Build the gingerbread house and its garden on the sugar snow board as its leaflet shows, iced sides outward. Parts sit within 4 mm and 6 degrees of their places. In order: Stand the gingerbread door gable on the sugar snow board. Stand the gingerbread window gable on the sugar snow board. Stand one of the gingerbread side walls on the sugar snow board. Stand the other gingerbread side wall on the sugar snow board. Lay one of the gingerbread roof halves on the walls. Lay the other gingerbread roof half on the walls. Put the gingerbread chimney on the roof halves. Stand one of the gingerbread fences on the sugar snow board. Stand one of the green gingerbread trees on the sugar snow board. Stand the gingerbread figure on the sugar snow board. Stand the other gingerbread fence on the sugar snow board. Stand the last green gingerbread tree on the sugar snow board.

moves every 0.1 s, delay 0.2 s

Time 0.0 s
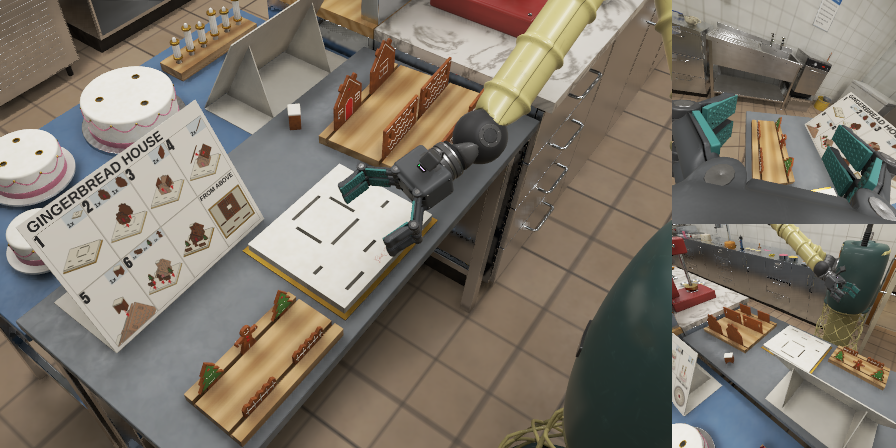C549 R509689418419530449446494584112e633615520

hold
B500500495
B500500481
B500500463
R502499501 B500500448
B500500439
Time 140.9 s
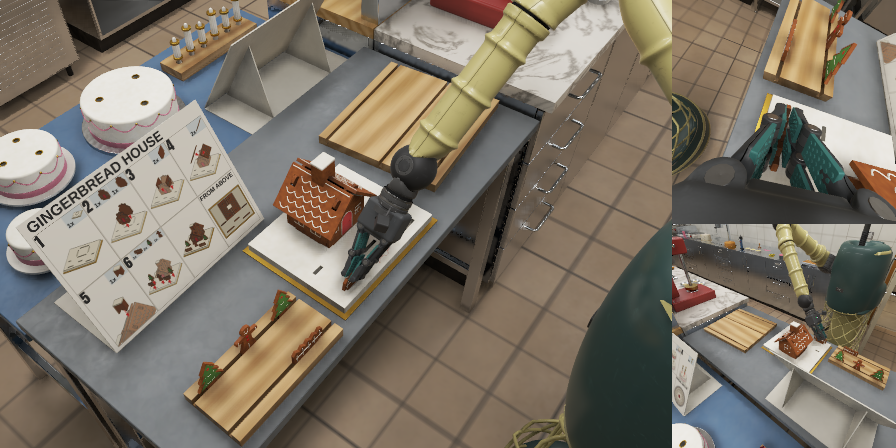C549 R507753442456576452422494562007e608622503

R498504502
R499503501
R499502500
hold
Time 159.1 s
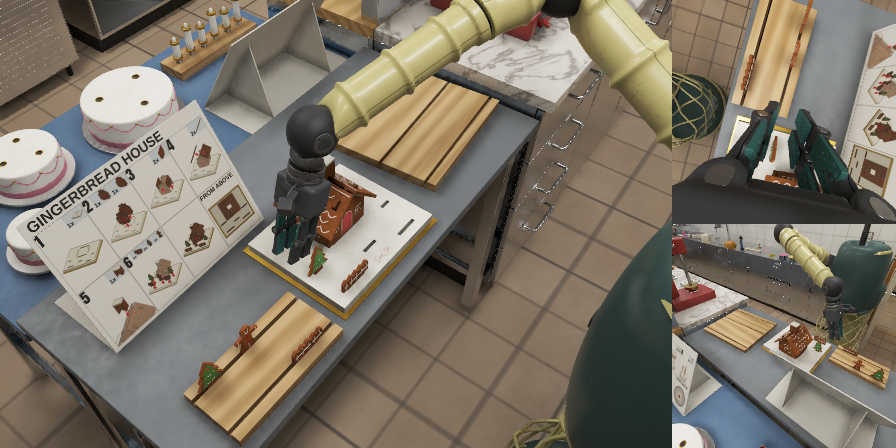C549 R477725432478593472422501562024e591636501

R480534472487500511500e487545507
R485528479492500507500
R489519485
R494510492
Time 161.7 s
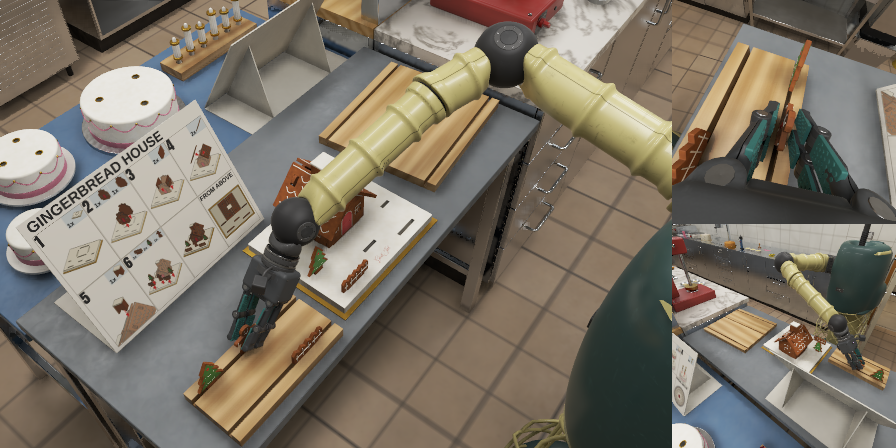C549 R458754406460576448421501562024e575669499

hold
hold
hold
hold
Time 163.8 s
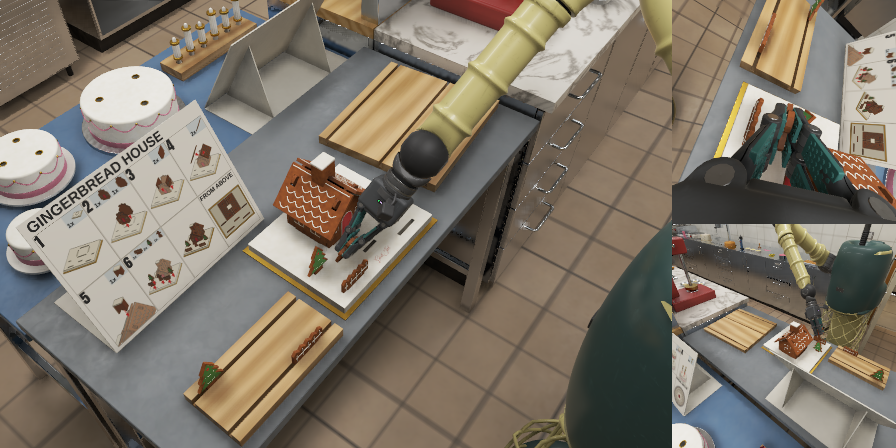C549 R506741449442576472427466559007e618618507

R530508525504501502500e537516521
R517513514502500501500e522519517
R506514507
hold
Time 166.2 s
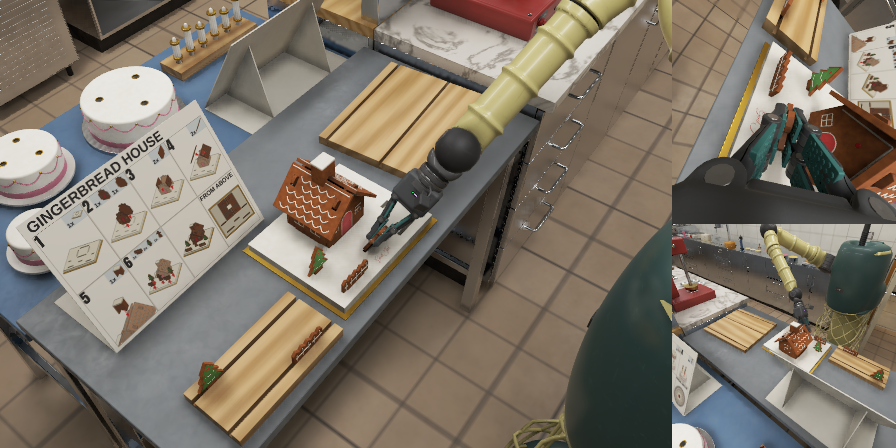C549 R520751463436571469428460557007e640636525

R500502498496499496500
R498500500495500494500
R497500502495501492500
R496500503495500492500e448449441
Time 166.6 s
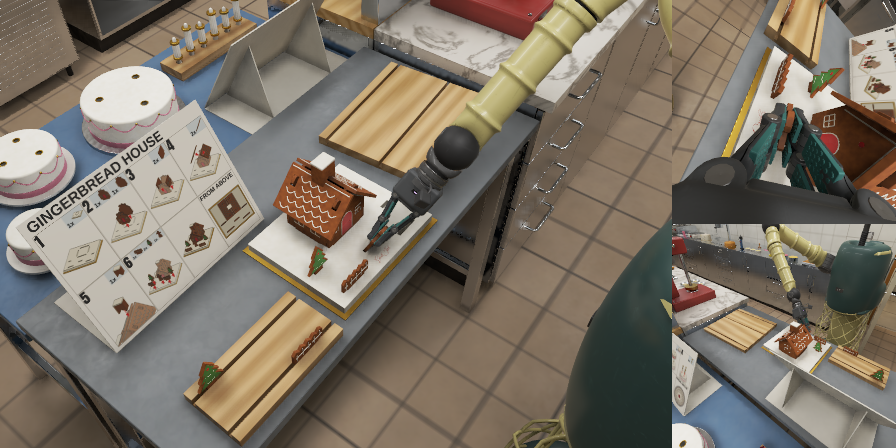C549 R520751463439570464426465558007e637630521

R496501503495500492500e455465450
R497501504494500492500e460475455
R497501503494500492500e464482459
R496502503495500492500
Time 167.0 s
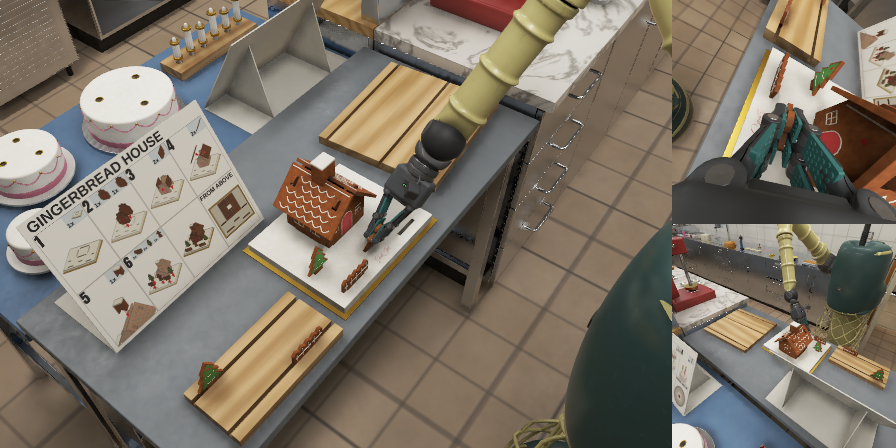C549 R518751464446573458423478560007e617609498

R496502503495500493500
R496503503495501493500
R497504502496501494500
R497504502496500495500
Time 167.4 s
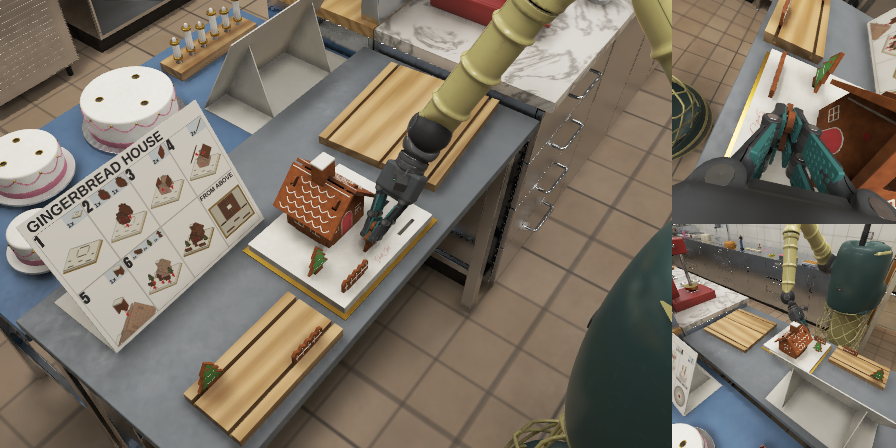C549 R517752466455575452422492562007e604604484

R498504502497499496500
R499504501
R499503500
hold
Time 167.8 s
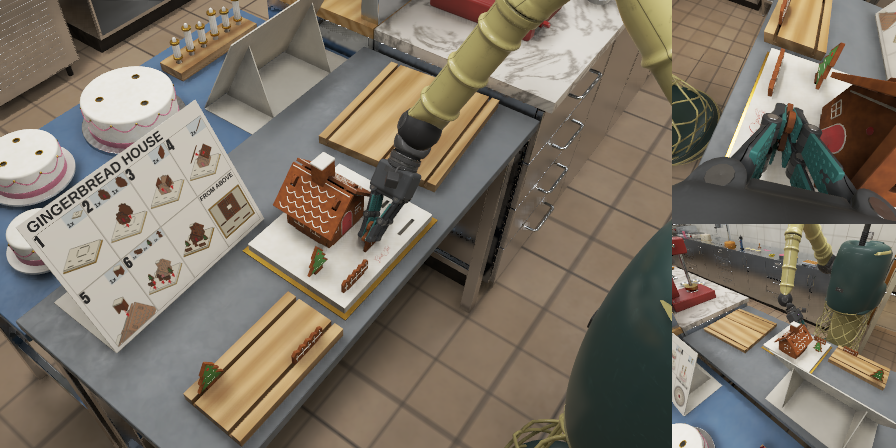C549 R516753466460575448421501561007e597605479

hold
R500500500500500500500
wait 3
R500500500500500500517
hold
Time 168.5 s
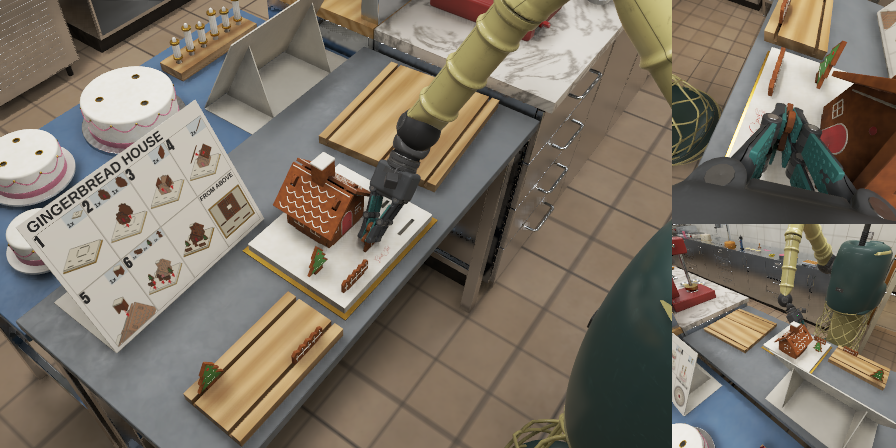C549 R516754466460575447421502562007e596606478

hold
hold
hold
hold
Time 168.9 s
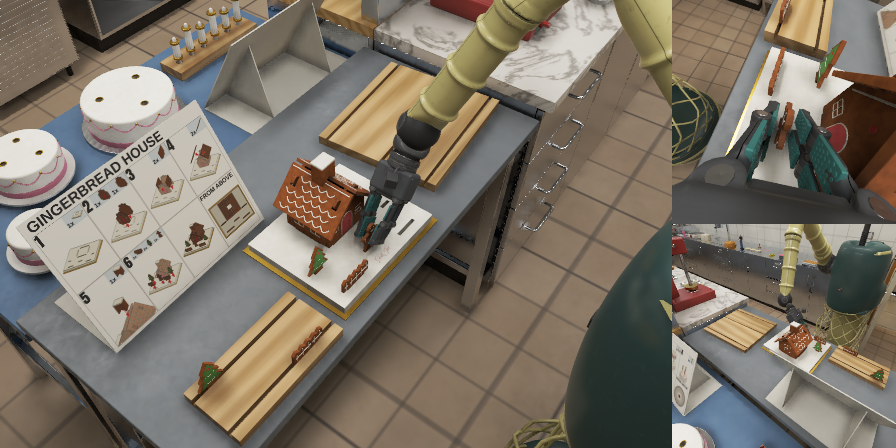C549 R516754466460575447421502562024e596606479

R502496503
R504490507501500500500
R508483511
R511477511
R507473504
R500471492500500500500
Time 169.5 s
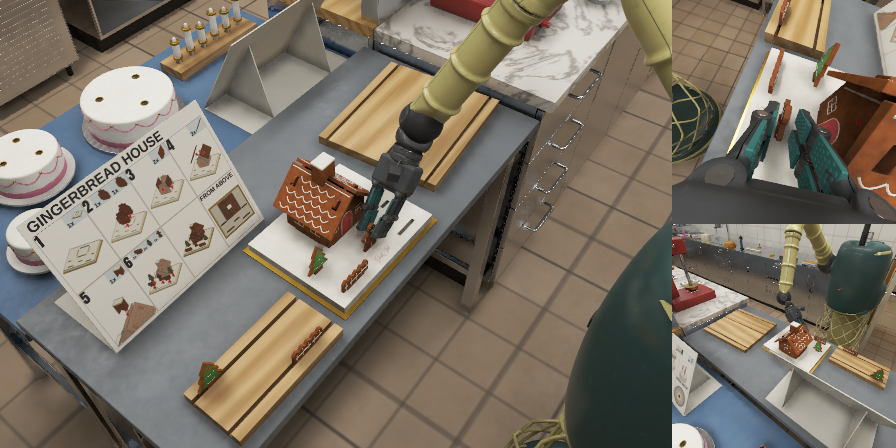C549 R518750469460576448421501562024e599603477

R490470475
R483469462e498478462
R479472454501500499500
R477475449
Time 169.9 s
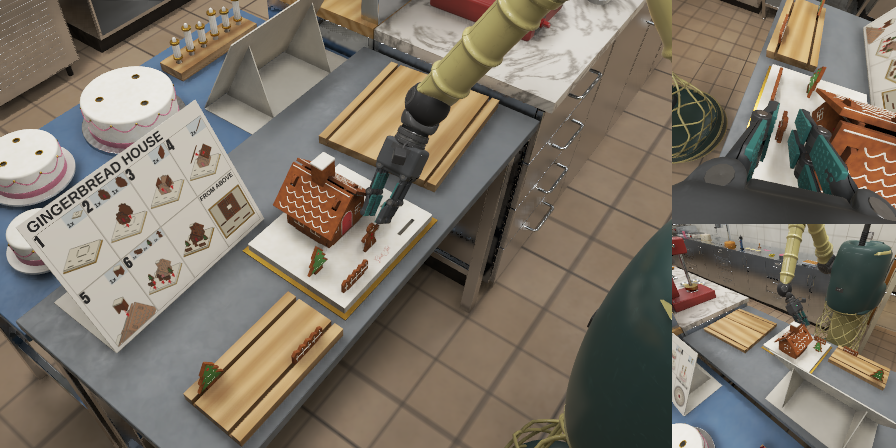C549 R518738466460576448421501562024e604594470

R476480448501500500500
R477485448501500500500
R477493448e490497476
R476501449500500499500e488504489
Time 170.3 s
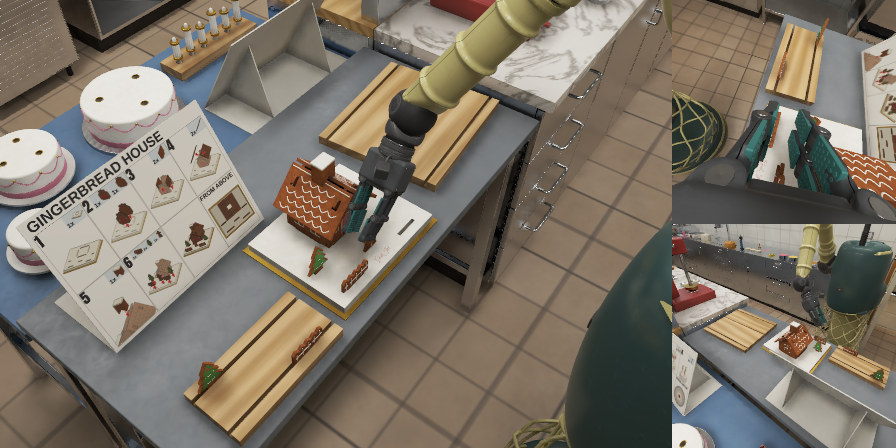C549 R509727445461577450421500562024e601587451

R475516455e479513496
R475528461500500500500e473522509
R478535466e473528521
R481534474e474528520
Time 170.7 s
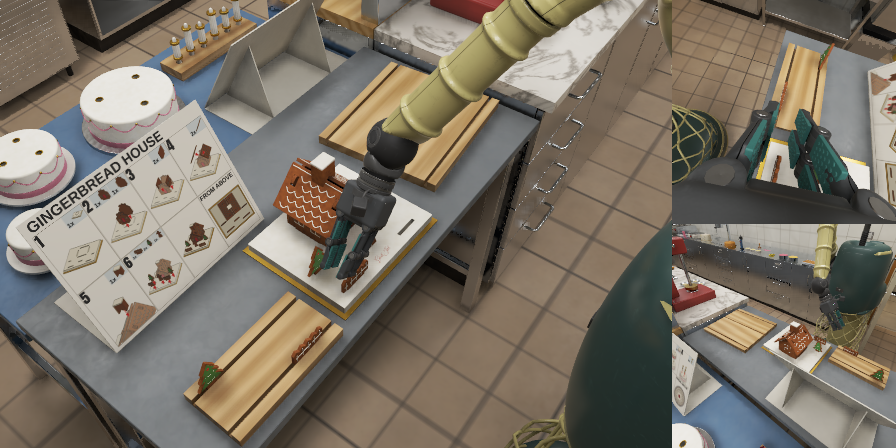C549 R499728424462578451422501562024e595588443

R487527483e479523512
R491518489e486516508
R495509494e494509506
R499503499501500500500e498503504
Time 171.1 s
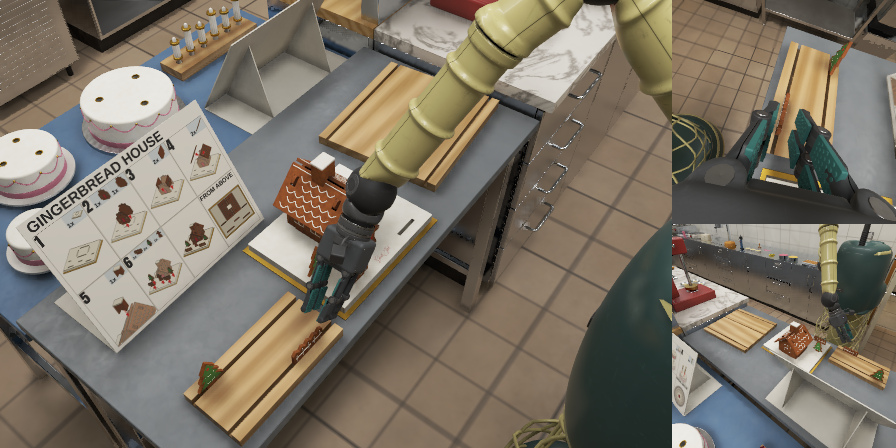C549 R491741412462578451421501562024e583599448

Re501500503
hold
hold
hold
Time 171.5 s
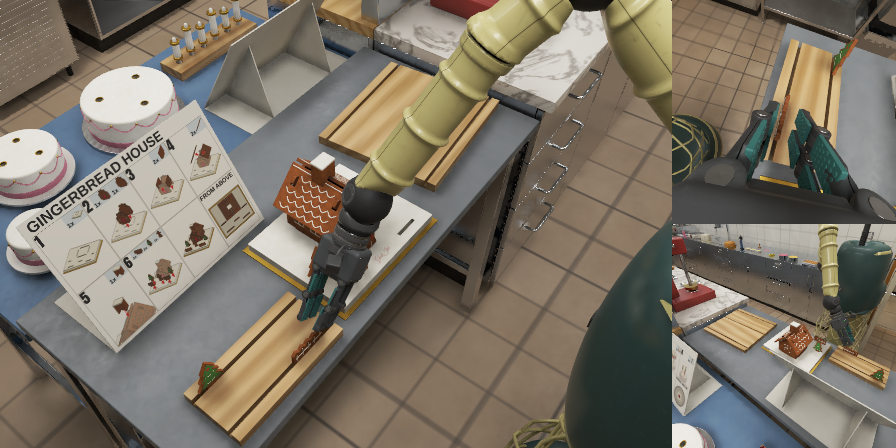C549 R490743410462579451421500562024e582601449

hold
hold
hold
R500501500
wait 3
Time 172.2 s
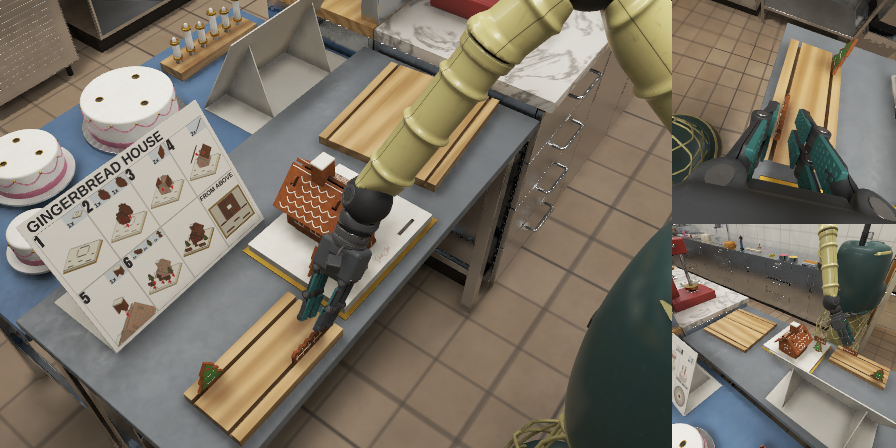C549 R490744410462579451421500562024e582601450

R498504497
R495510493
R491519488
R488523486499501500500e482521505
R490519488
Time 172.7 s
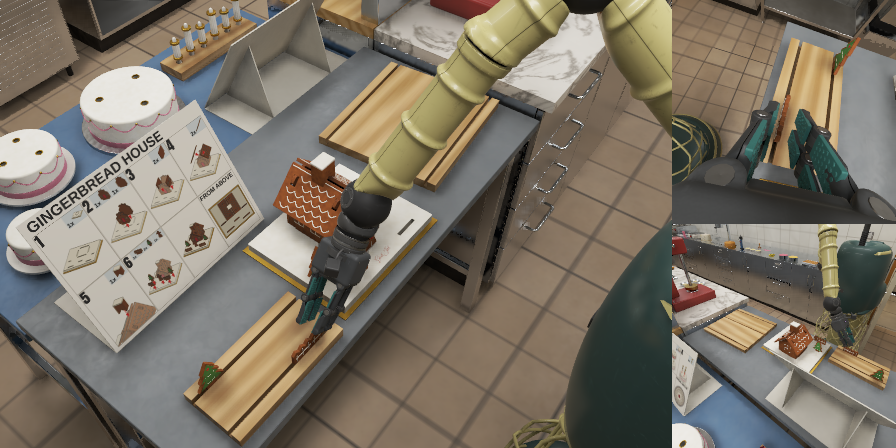C549 R489746409462579451421500562024e580603450

R494512492
R497506496
hold
R499501500
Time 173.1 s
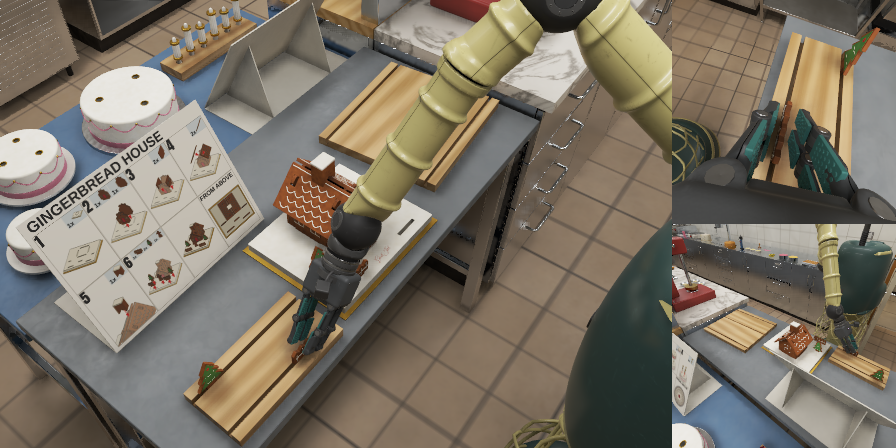C549 R485754404462578451422501562024e574610451

R500500500500500500484
hold
hold
hold
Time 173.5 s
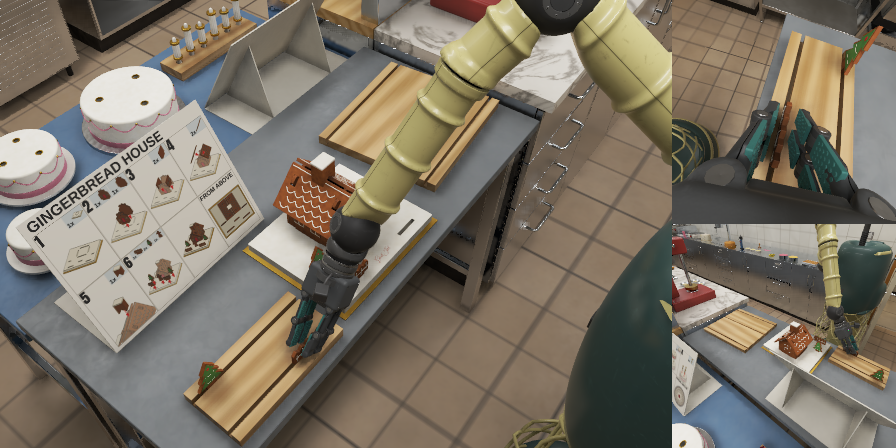C549 R484755404462578451422501562021e573611451

hold
hold
R500494499
R500485500
R501471502e515480494
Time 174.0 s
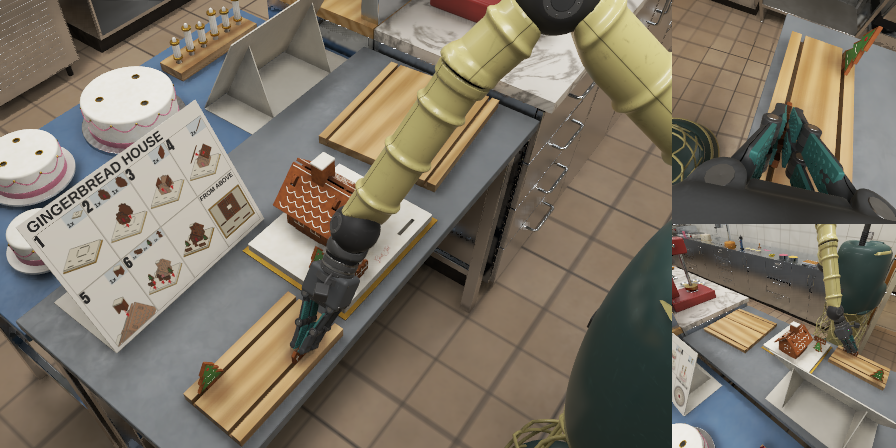C549 R484754404462578451422501562007e573611451

R504461506e522473490
R511460517499500498500e525470486
R518466527498499496500e525473488
R525477540497499494500e522480498
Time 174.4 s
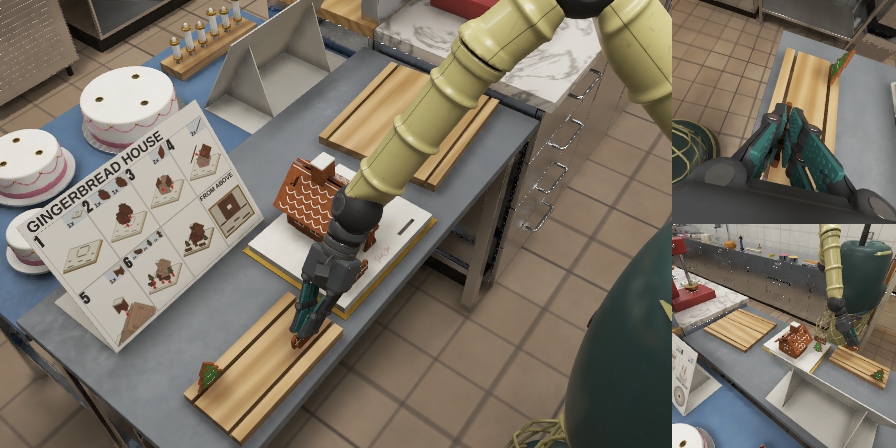C549 R486741406462578451422501562007e579603448

R530486551496499492500e519487507
R533494555495499491500e515493514
R534499556495499491500e512498517
R535503555495499491500e508502519
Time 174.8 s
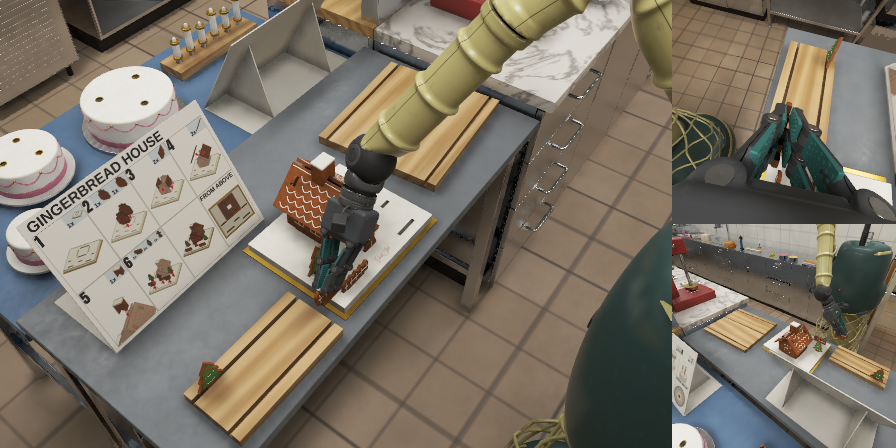C549 R497732424469579447422511562007e589593447

R534505556495499491500e506505521
R534508556496499490500e504508523
R534510555496499490500e503511525
R534514554496499491500e501515527
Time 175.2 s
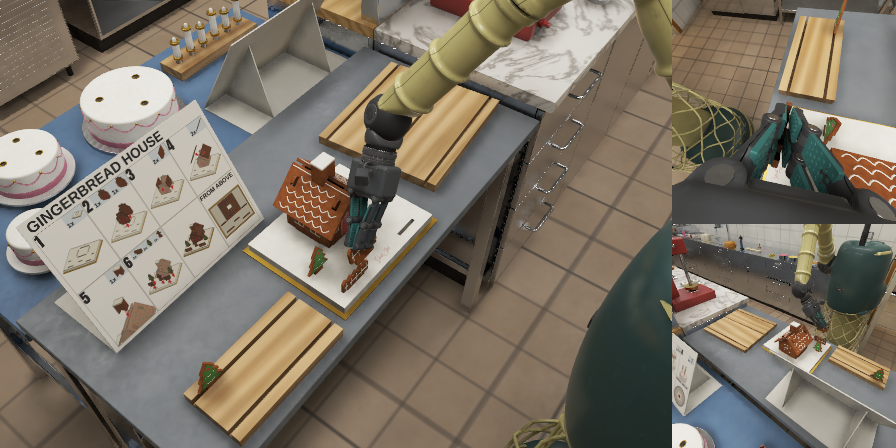C549 R511733448480578441424525560007e594594456

R533517553496499492500e499518528
R530522548497499493500
R525525541498500495500
R516525526
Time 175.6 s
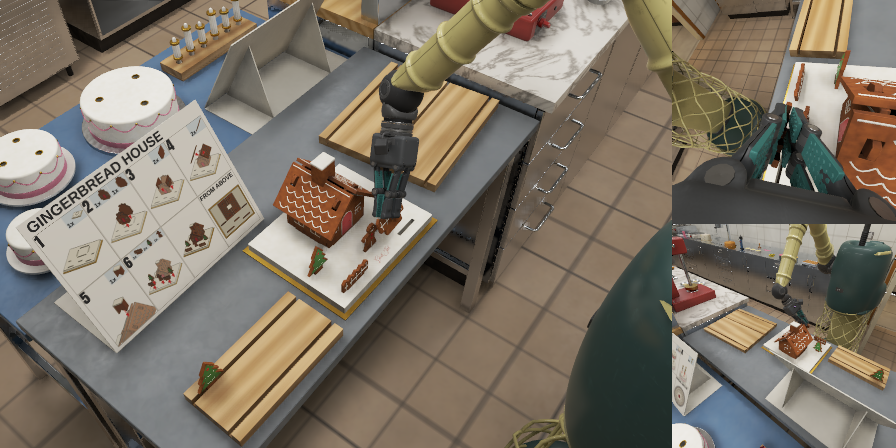C549 R525739471490576436427538557007e595599468

R508522513
R503513504
hold
R500500499
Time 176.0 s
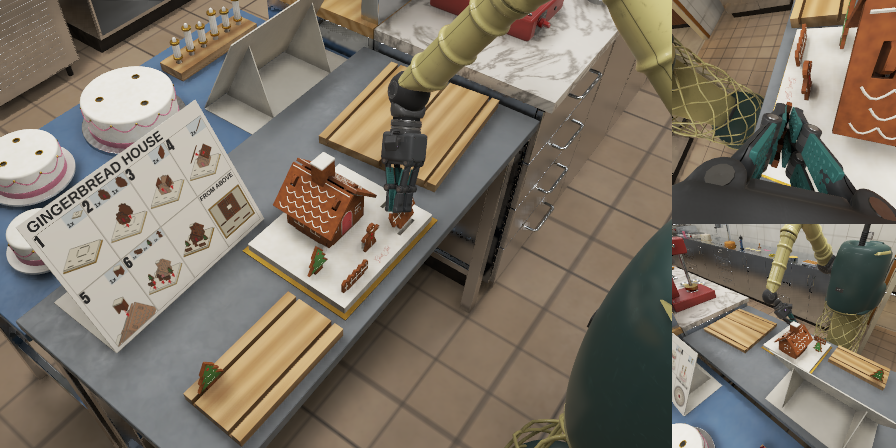C549 R531748481492575435428541556007e594607477

hold
hold
hold
R500500500
R500501500
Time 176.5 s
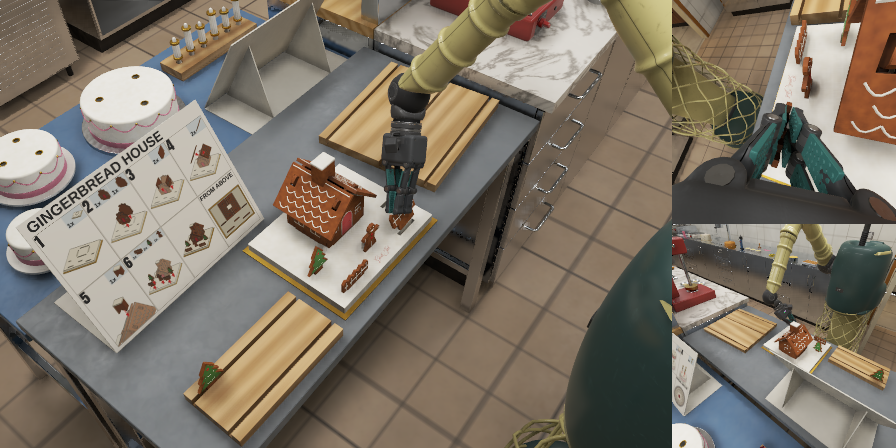C549 R531749481492576435428541557007e594607478

R501503499
R502504498
R501505499
R500505499
R499503499
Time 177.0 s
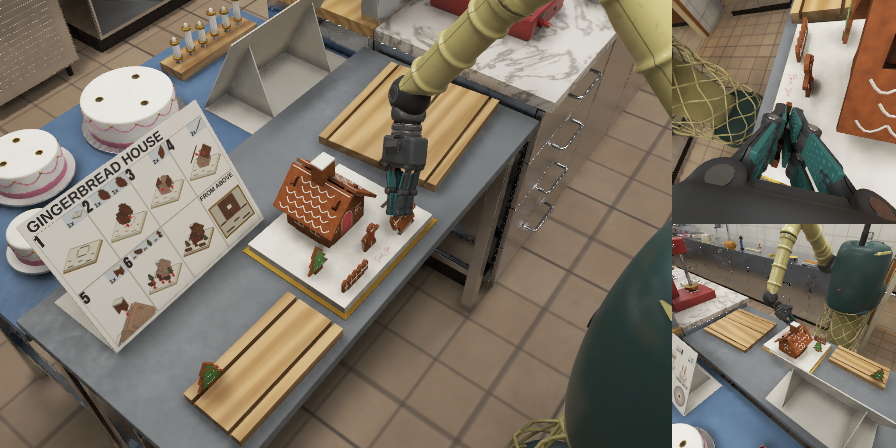C549 R531750480492576435428541557007e593608478

R499501499499500500500
R500500499497501502500
R501501500496502503500
R502501502496502503500
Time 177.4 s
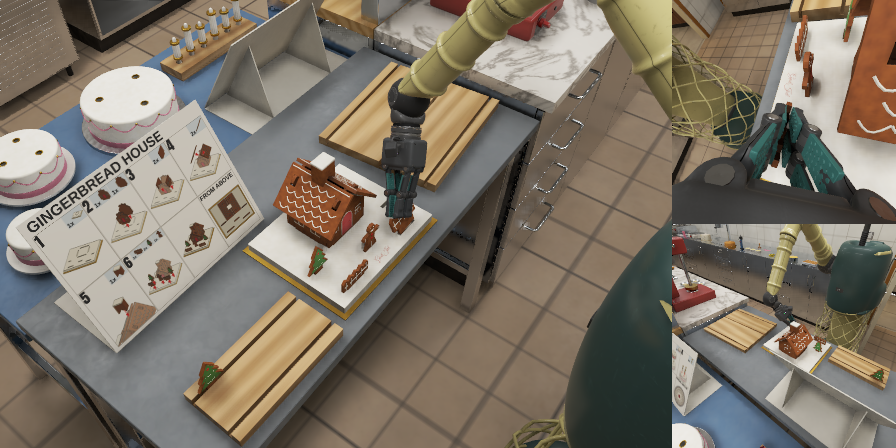C549 R531751480492575434428541556007e593609479

R501500502497502503500
R499500501
R499500501501500502500
R501500500504500504500
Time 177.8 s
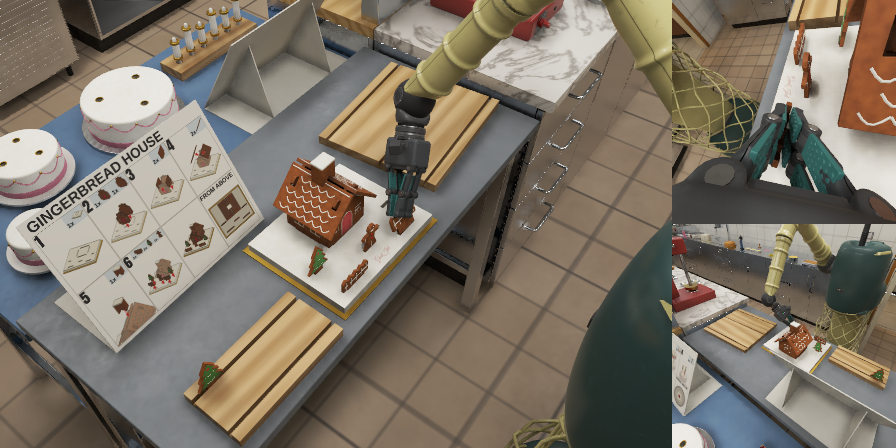C549 R531752481487571431428541556007e597611485

R502500499506500506500
R503500498507500508500
R503500498507500508500
R504501498506500508500
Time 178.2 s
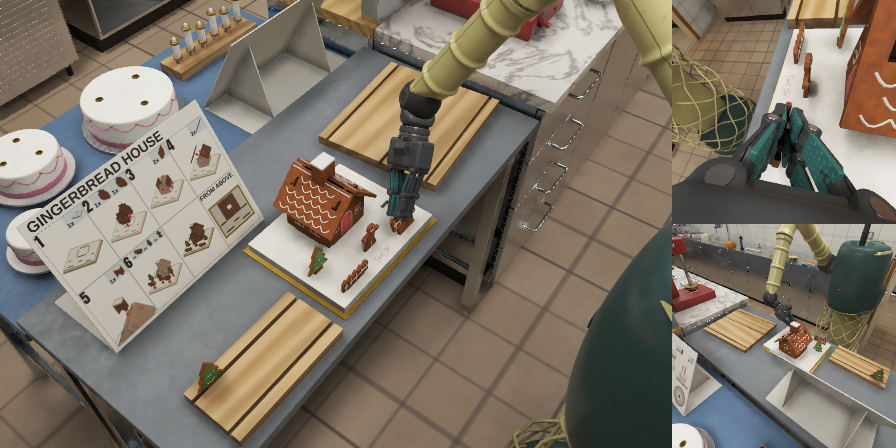C549 R532752480482574435426533558007e599609485

R504501497506500508500
R504501497507500508500
R503501497507500508500
R503502497506500507500
